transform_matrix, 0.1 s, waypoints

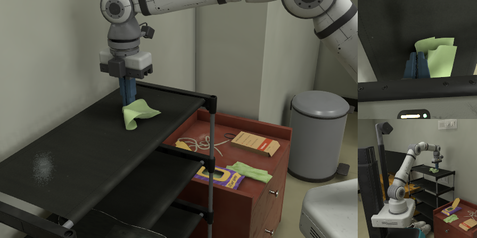R 370 556 380, 0 0 -100, -70 -71 0, 2. Camera -504 698 797, 85 -25 -47, -30 -95 -2
matrix: 0.712 -0.702 -0.004 0.370 -0.702 -0.712 0.000 0.556 -0.003 0.003 -1.000 0.380; gripper: 0.002

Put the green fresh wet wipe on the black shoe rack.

matrix: 0.713 -0.701 0.000 0.369 -0.701 -0.713 -0.004 0.556 0.002 0.003 -1.000 0.381; gripper: 0.014
